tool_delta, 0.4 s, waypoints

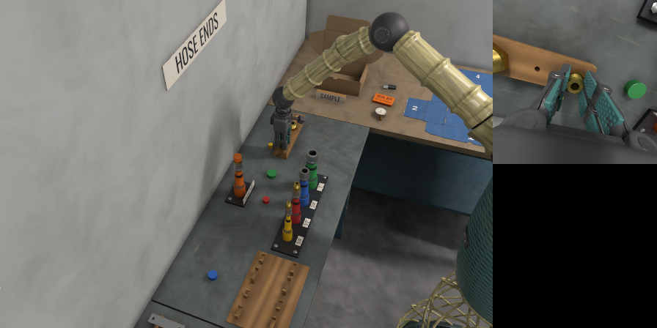R 97 1322 1393, 0 100 -1, -39 0 -92, 24. Base. Camera 1388, -3 72 69, 100 4 0

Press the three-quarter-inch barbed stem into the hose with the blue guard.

R500500477500500500476
